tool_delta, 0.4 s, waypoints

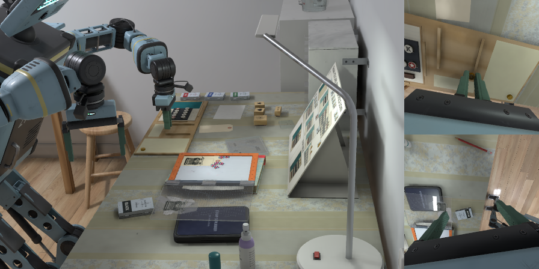R -290 555 1218, -2 100 -2, -98 -2 -18, 110. L -177 762 1876, -1 100 0, -17 0 -99, 14. Base. Camera 808, -3 40 92, 100 7 0

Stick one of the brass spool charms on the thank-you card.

R500500500500500500501 L544345501500500500486 B500500500
